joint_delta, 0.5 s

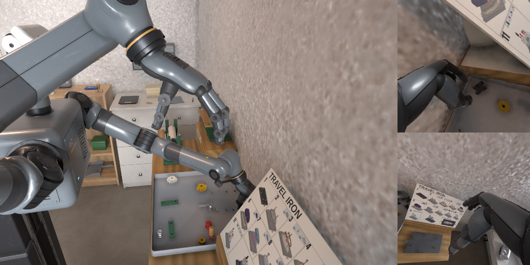R joints 39 121 10 120 110 -97 62, 413 -331 589, 0 0 -100, 91 -42 0, 96, tips 17 -13 122, 29 106 123, 6 107 125, -18 107 121. L joints 56 8 -48 58 42 -54 7, 686 -90 92, 0 0 -100, -73 68 0, 20, tips 17 -21 123, 26 -72 124, 6 -44 75, -13 -40 67. Torso joints 757. Base. Camera 340 -730 775, 20 88 -44, 97 -22 1

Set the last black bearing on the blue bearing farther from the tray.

R501499499499500499499500t500500500r500500500 L533444485383507554501499t500500500i500500500m500500499r500500500 B500500500
